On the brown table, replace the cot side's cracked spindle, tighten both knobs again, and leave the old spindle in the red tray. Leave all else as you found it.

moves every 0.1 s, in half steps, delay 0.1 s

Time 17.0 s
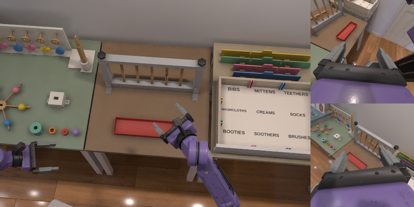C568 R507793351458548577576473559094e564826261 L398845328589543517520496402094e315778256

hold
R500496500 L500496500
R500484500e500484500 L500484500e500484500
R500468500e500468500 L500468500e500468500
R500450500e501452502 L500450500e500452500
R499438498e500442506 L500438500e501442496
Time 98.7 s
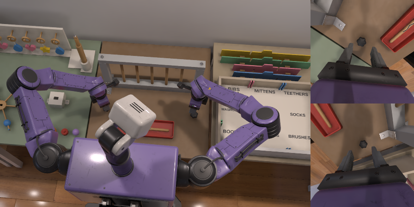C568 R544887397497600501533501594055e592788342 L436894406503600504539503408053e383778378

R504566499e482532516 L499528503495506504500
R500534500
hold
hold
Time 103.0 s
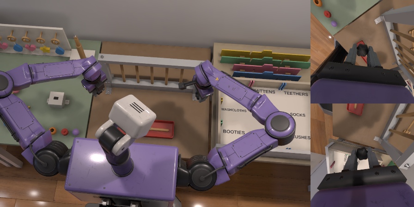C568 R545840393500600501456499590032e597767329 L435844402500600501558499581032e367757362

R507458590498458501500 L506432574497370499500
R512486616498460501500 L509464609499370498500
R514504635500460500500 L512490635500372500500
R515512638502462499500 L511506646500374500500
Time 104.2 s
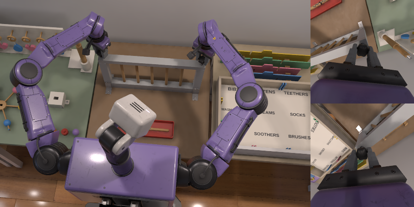C568 R549837431500600500420500560032e576766354 L438837441500600500420500559032e389762376

hold
hold
hold
R499506498 L499506498
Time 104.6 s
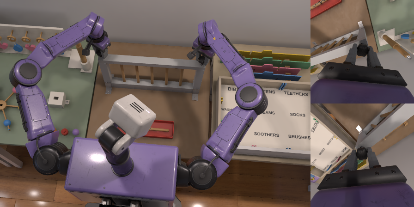C568 R549837432500600500420500560032e576766354 L438837441500600500419500559032e389762376

R499512498 L498512501
R500520500 L498520501
R502520499 L499520503
R502518499 L500516500
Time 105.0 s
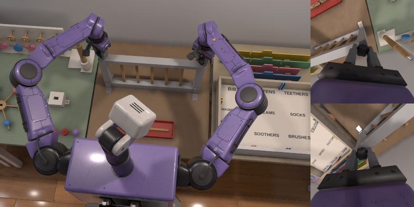C568 R549839431501600500420500560032e577768354 L438839441500600500419500559032e389763377

R502512499 L500512500
hold
hold
R502502499500500500500
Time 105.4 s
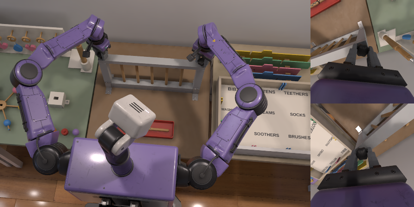C568 R549841431500600500420500560032e577768354 L438841441500600500419500559032e389764377

hold
hold
R502502499500548500500 L501502497500548500500
R502502499500596500500 L502502499500598500500
R502502499500636500500 L502502499500636500500
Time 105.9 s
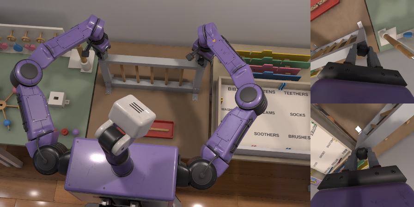C568 R549841431500600500435500576032e577768354 L438841441500600500434500576032e389764377

R502502499500646500500 L502502499500646500500
R502502499500650500500 L502502499500648500500
R502502499500650500500 L500502500500650500500
R502502499500650500500e506512500 L500502500500650500500
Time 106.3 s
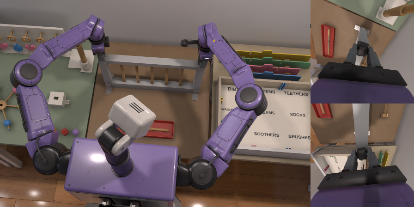C568 R549841431500600500515500599032e577769354 L438841441500600500514500599032e389764377

R502502499500648500500 L500502500500650500500
R502502499500648500500 L500502500500650500500
R502502499500650500500 L500502500500648500500
R502502499500650500500 L502502499500648500500
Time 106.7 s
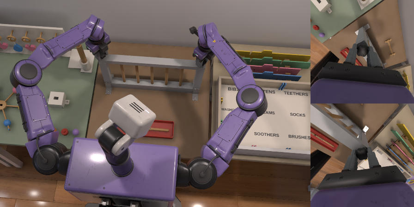C568 R549841431500600500585500553032e578771354 L438841441500600500585500552032e388765377

R502502499501650502500 L503502501500648500500
R502502499501650502500 L503502501500648500500
R502502499501648502500 L503502501500648500500
R502502499501648502500 L503502501500648500500
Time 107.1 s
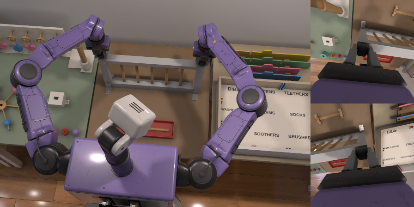C568 R549841431500600500595501468032e578771354 L438841441500600500595500468032e388765377

R502502499501648502500 L503502501500648500500
R502502499501650502500 L503502501500650500500
R502502499501650502500 L503502501500650500500
R502502499501648502500 L503502501500648500500
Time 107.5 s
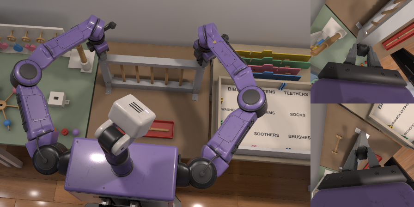C568 R549841431500600501536501407032e579772354 L438841441500600500536500407032e388765377

R502502499500648500500 L502502499500648500500
R502502499500648500500 L504502499500648500500
R502502499500648500500 L504502499500648500500
R502502499500648500500 L504502499500648500500
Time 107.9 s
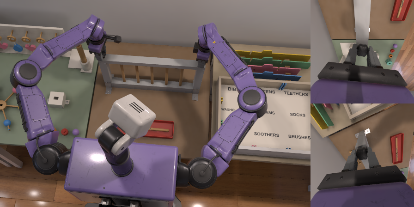C568 R549841431500600500452500412032e579773354 L438841441500600500452500412032e388765377

R502502499500642500500 L504502499500642500500
R502502499500600500500 L504502499498602501500
R502502499500546500516 L504502499498546501516
R502502499500470500500 L504502499500468500500
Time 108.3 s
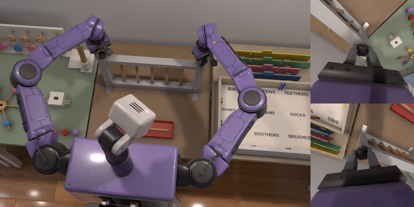C568 R549841431500600500409500458032e579774354 L438841441500600500409500458047e388765377

R502502499500410500500 L502500499500408500500
R500500500500370500500 L500500500500370500500
R498500501502354499500 L500500500500356500500e504494499
R498500501502352499500 L500500500500352500500
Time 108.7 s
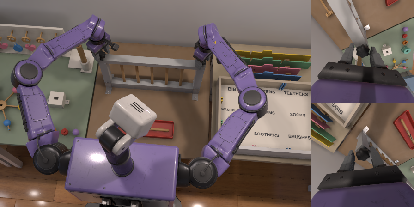C568 R549841431500600501450500413048e579773354 L438842441500600500451500413048e388765377

R497500499500352500500 L500498500500352500500
R502500499500352500500 L500500500500352500500
R500498500500352500500 L499500498500352500500
R498498501500352500500 L499500498500352500500
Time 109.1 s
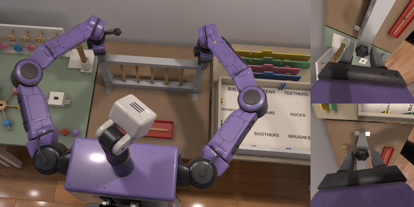C568 R549841431499600501535501406048e579772354 L438841441500600500535500406048e389765377

R497498499500352500500 L499500498500352500500
R499500498500352500500 L500500500500352500500
R500500500500352500500 L500500500500352500500
R502500499502352499500 L500500500500352500500
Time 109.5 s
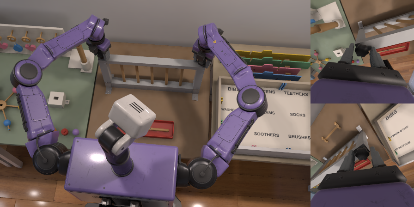C568 R549841431499600500594501466048e578771354 L438841441500600500594499467048e388765377

R500500500500352500500 L500500500500352500500
R499500498500352500500 L500500500500352500500
R500500500500352500500 L500500500500352500500
R500500500500352500500 L500500500500352500500e506492500
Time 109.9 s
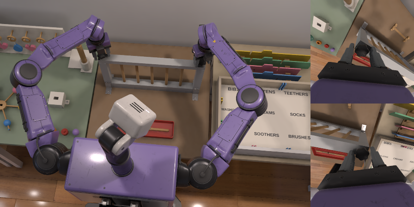C568 R549841431500600500586501550048e578770354 L438842441501600500586499551048e388765377

R500500500500352500500 L500500500498352501500
R500500500500352500500 L502498499498352501500
R500500500500352500500 L500498500500352500500
R500500500500352500500 L500498500501352502500
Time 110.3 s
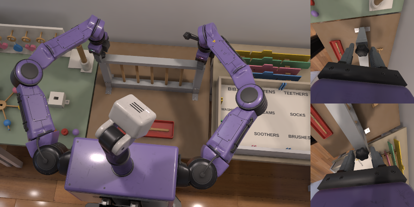C568 R549841431500600500517500599048e577769354 L438841441500600500516500599048e389764377

R500498500500352500500 L497500499500352500500
R500498500500352500500 L499500498500352500500
R500500500500358500500 L500500500500360500500
R499500498500400500500 L500500500500400500500
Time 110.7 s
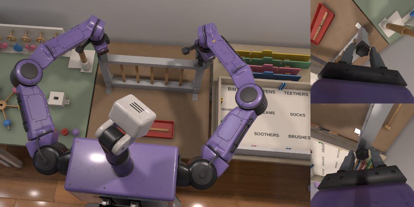C568 R549841431500600500436500577048e577769354 L438841441500600500436500576048e389764377

R499500498500454500472 L500500500500454500472
R500500500500532500500 L500500500500530500500
R500500500500592500500 L500500500500592500500
R500500500500632500500 L501500497500632500500
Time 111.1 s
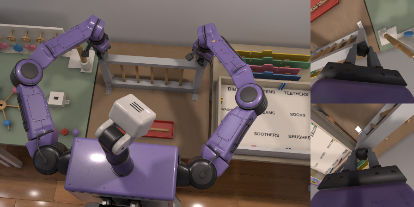C568 R549841431500600500435500576032e577769354 L438841442500600501435499576032e389764377

R502500499500644500500 L501500497500646500500
R500500500500648500500 L501500497500648500500
R500500500500648500500 L499500498500648500500
R500500500500648500500 L500500500500648500500
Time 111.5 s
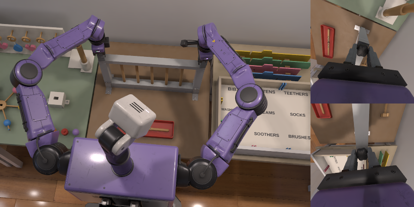C568 R549841431500600500515500599032e577769354 L438841441500600500515500599032e389764377

R499500498501648502500 L500500500500648500500
R499500498501648502500e508510497 L500500500500648500500
R499500498501648502500 L500500500500648500500
R499500498501648502500 L501500502500648500500
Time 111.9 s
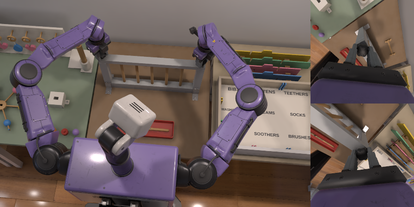C568 R549841431500600500585500552032e578770354 L438842441500600500585500552032e388765377

R499500498501648502500 L501500502500648500500
R500500500501650502500 L503500501500648500500
R500500500501650502500 L503500501500648500500
R500500500501648502500 L503500501500650500500
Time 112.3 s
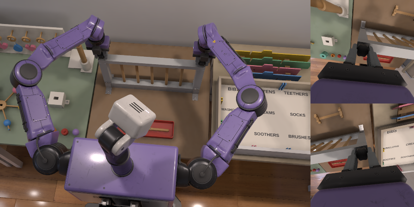C568 R549841431500600500595500468032e578771354 L438842441500600500595500469032e388765377

R500500500501648502500 L503500501500650500500
R500500500501648502500 L503500501500650500500
R500500500501648502500 L504500501500648500500
R500500500500648500500 L504500501500648500500
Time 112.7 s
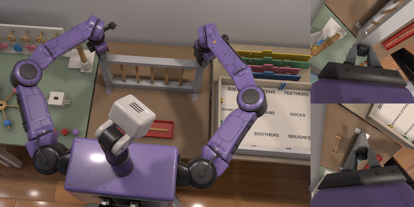C568 R549841431500600500536500407032e579772354 L438842441500600500536500407032e388765377

R500500500500648500500 L504500501499648498500
R500500500500648500500 L504500501499648498500
R500500500500648500500 L506500498499648498500
R500500500500648500500 L506500498500648500500
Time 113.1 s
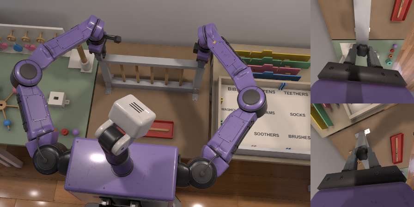C568 R549842431500600500452500412032e579773354 L438842441500600500453500412032e388765377

R500500500500640500500e504512499 L506500498500642500500
R502500499500600500500 L506500498499602498500
R502500499500554500500
hold
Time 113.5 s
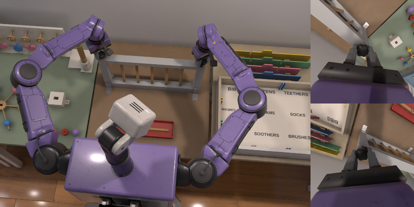C568 R549842431500600500409500459032e579775354 L438842442500600500409500459032e388765377

hold
hold
L502500499500500500500
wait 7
R500500500500492500516 L502500499500492500516
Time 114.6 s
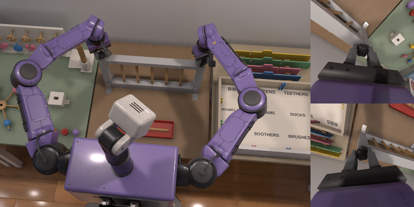C568 R549842431500600500408500460032e579775354 L438842442500600500408500460032e388765377

R500500500500452500500 L502500499500452500500
R500498500502406499500 L503498497500404500500
R500498500502370499500 L501498497500368500500
R500498500502356499500 L499498498499356498500
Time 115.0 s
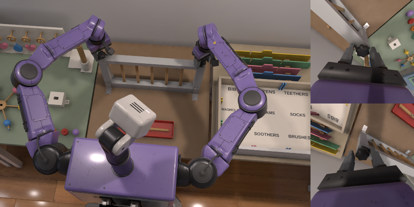C568 R549842431500600501426500433048e579774354 L438842441499600500426500433048e388765377

R499500498500352500500 L500500500500352500500
R499500498500352500500 L500500500500352500500
R500500500499352498500 L500500500500352500500
R500500500500352500500 L500500500500352500500
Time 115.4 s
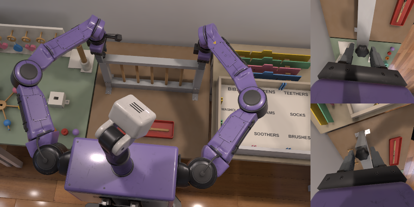C568 R549842431499600501503501400048e579773354 L438842441500600500503500400048e388766377

R500498500502352499500 L500500500500352500500
R500500500500352500500 L500500500500352500500
R499500498500352500500 L500500500500352500500
R500500500500352500500 L500500500500352500500
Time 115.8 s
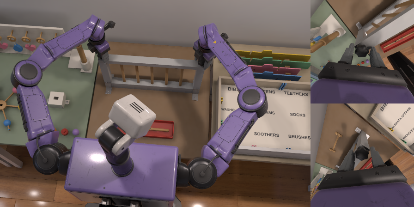C568 R549841431499600500578501438048e578772354 L438842441500600500579500438048e388766377

R500500500502352499500 L500500500500352500500
R500500500502352499500 L500498500500352500500
R499498498500352500500 L499498498501352502500
R499498498500352500500 L499498498500352500500
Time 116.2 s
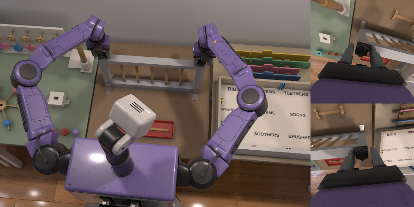C568 R549842431499600500598501520048e578770354 L438842441501600500598499521048e388766377

R500500500500352500500 L500500500500352500500
R500500500500352500500 L500500500500352500500e504494499
R500500500500352500500 L500500500500352500500
R500500500500352500500 L500500500500352500500
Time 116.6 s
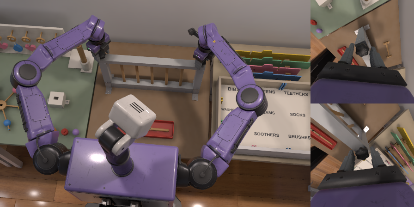C568 R549841431500600500548500588048e577770354 L438842441500600500547500588048e388766377

R500500500500352500500 L500500500500352500500
R500500500500352500500 L499500498500352500500
R500500500500352500500 L500500500500352500500
R500500500500360500500 L500500500500360500500
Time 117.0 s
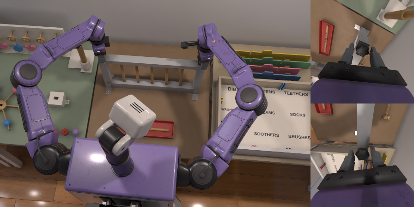C568 R549841431500600500463500593048e577769354 L438842441500600501463499593048e388765377

R500498500500400500500 L500500500500400500500
R500498500500454500472 L499500498500454500472
R500500500500530500500 L499500498500532500500
R499500498500592500500 L500500500499592498500
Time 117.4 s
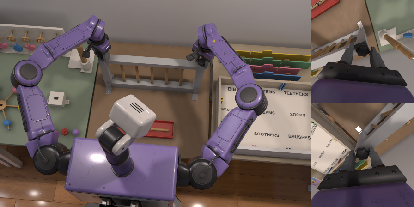C568 R549841431500600500422500562032e577769354 L438842442500600501421499561032e388766377

R499500498500632500500 L501500497498632501500
R499500498500646500500 L501500497498646501500
R499500498500648500500 L501500497498648501500
R499500498500648500500 L501500497498648501500
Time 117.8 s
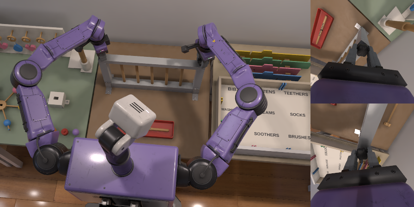C568 R549841431500600500483500599032e577769354 L438842441500600501482499598032e388766377

R499500498500648500500 L500500500498648501500
R499500498500648500500 L500500500498648501500
R499500498500648500500 L500500500500648500500
R500500500501648502500 L500500500500648500500
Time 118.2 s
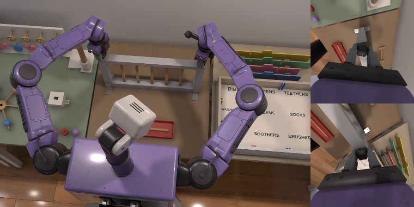C568 R549841431500600500564500577032e577770354 L438842441500600500564499577032e388766377

R500500500501648502500 L500500500500650500500
R500500500501648502500 L501500502500650500500
R500500500501648502500 L503500501500648500500
R500500500501648502500 L503500501500648500500
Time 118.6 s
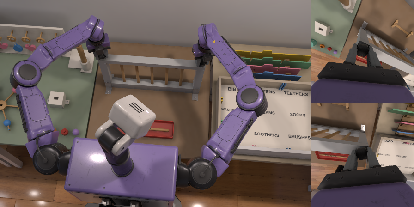C568 R549841431500600500600500500032e578771354 L438842441501600500600499500032e388766377

R500500500501648502500 L503500501500648500500
R500500500501648502500e508512497 L503500501500648500500
R500500500501648502500 L503500501500648500500
R500500500501650502500 L504500501500648500500
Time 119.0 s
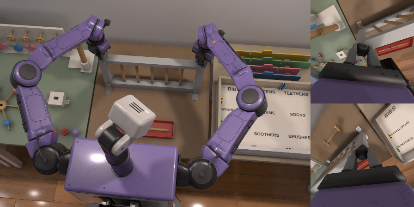C568 R549841431500600500573500431032e578771354 L438842441500600500573500431032e388766377

R500500500501650502500 L504500501500650500500
R502500499500648500500 L504500501500650500500
R502500499500648500500 L504500501500650500500
R502500499500648500500 L504500499500648500500
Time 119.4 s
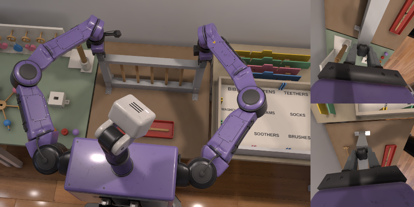C568 R549842431500600500483500401032e579773354 L438842441500600500483500401032e388766377

R502500499500648500500 L504500499500648500500
R502500499500640500500 L504500499500640500500
R502500499500600500500 L506500498500600500500
R502500499500546500516 L504500499500546500516
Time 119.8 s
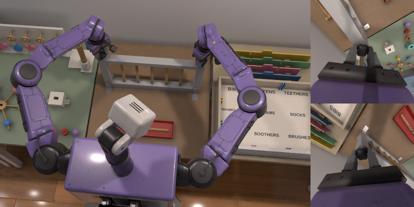C568 R549842431500600500415500448032e579774354 L438842442500600500415500448032e388766377

R502500499500470500500 L503500497500470500500
R501500497502408499500 L504500499500408500500
R500500500502370499500 L500498500500368500500
R497500499500356500500 L500500500500354500500
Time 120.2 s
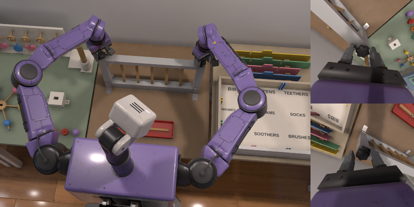C568 R549842431500600501426501433048e579774354 L439842441499600500426500433048e388766377

R500500500500354500500 L498500501500352500500
R500500500500352500500 L500500500500352500500
R500500500500352500500 L500498500502352499500e499494498
R500500500500350500500 L501498497502352499500
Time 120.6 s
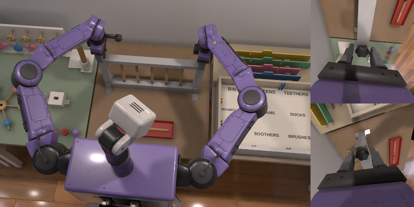C568 R549842431499600501503501400048e579772354 L438842441500600499504499400048e388766377

R499500498500352500500 L499500498500352500500
R499498498502352499500 L500500500500352500500
R500498500502352499500 L500500500500352500500
R500500500502352499500 L500500500500352500500
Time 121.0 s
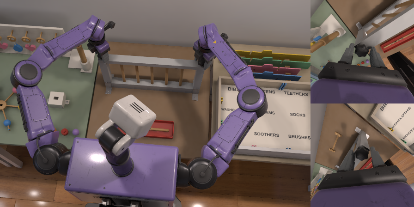C568 R549842431499600500578501438048e579771354 L438842441500600500579500439048e388766377

R500500500500352500500 L500500500500352500500
R500500500500352500500 L500500500500352500500
R500500500500352500500 L500500500500352500500
R500500500500352500500 L500500500500352500500
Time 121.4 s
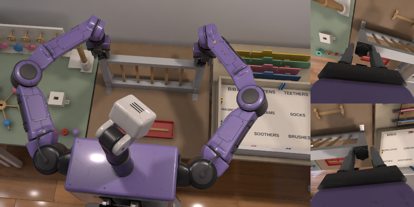C568 R549842431499600500598501520048e578770354 L438842441500600500598500521048e388766377

R500500500500352500500 L500500500500352500500
R500500500500352500500 L500500500500352500500
R500500500500352500500 L500500500500352500500
R500500500500352500500 L499500498500352500500
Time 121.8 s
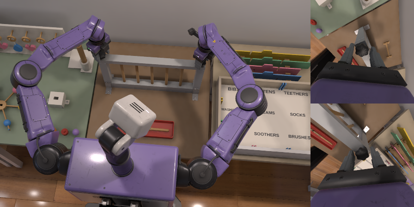C568 R549842431499600500547501588048e577770354 L438842441500600500547500588048e388766377

R500498500500352500500 L499498498500352500500
R500498500500352500500 L499498498500352500500
R499498498500352500500 L500498500500352500500
R499500498500360500500 L500500500500360500500e504496501
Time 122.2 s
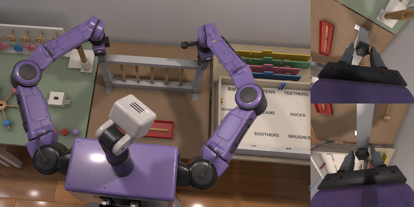C568 R549842431500600500463500593048e577769354 L438842441500600501463499593048e388766377

R500500500500400500500 L500500500500400500500
R500500500500446500500
hold
hold
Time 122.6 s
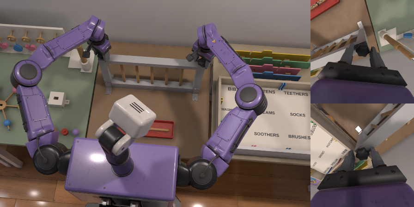C568 R549842431500600500421500561048e577769354 L438842441500600501420499560048e388766377

hold
R502500499500550500472 L500500500499548498472
R502500499500598500500 L500500500499596498500
R502500499500636500500 L500500500500634500500
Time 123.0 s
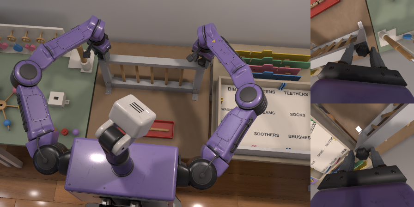C568 R549842431500600500428500569033e577769354 L438842441500600500428500569032e388766377

R502500499500646500500 L502500499500646500500
R500500500500648500500 L502500499500648500500
R500500500500648500500 L500500500500648500500
R500500500500648500500 L500500500500648500500
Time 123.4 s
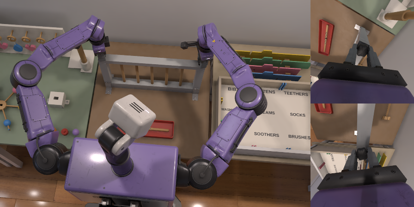C568 R549842431500600500504500600032e577769354 L438842441500600500504500600032e388766377

R500500500500648500500 L500500500499648498500
R500500500500648500500 L500500500499650498500
R500500500500648500500 L500500500499650498500
R500500500500648500500e507508496 L503500501499648498500
